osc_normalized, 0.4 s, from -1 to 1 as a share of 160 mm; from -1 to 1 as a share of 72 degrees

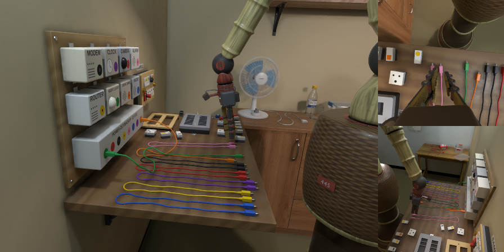R 316 -374 68, -18 8 -98, 35 94 1, 18. Base. Camera 859 451 405, -38 -87 -31, -92 38 4

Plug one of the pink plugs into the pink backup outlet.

[-0.020, 0.009, -0.036, -0.004, -0.001, -0.007, 0.73, 0.000, 0.000, 0.000]
